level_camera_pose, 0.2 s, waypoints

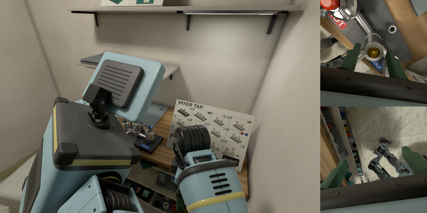R 83 470 284, 0 100 0, -33 0 -94, 110. L -138 560 753, 0 100 0, 98 0 21, 52. Base. Camera 687, 1 51 86, 100 -1 0
R521617321500600500467500406110 L466640438500600500598500521052 B500500500

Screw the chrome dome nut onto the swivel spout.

L466639438500600500598500521052
